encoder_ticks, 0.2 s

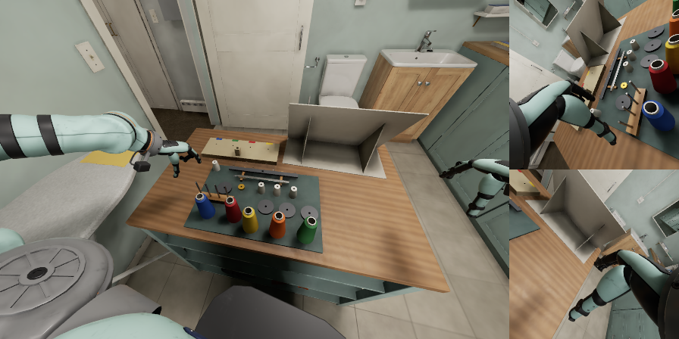R joints 101 95 -92 123 -121 60 -146, 487 -292 233, 0 0 -100, 99 15 0, 81, tips 13 -10 103, 18 89 104, 3 90 105. L joints 66 119 -74 130 106 -34 14, 391 368 186, 0 0 -100, -91 42 0, 47, tips 13 3 105, 13 -78 106, 5 -37 63. Torso joints 236. Base. Camera 139 30 560, 61 27 -74, 36 -93 -5
3199,3126,1005,3443,674,2731,384,81,13,-10,103,18,89,104,3,90,105,2802,3396,1210,3530,3256,1657,2211,47,13,3,105,13,-78,106,5,-37,63,236,0,0,2048

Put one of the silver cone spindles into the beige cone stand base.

3199,3126,1005,3444,674,2731,384,81,13,-10,103,18,89,104,3,90,105,2759,3365,1184,3527,3142,1721,2252,38,13,-4,104,13,-71,105,5,-36,63,236,0,0,2048
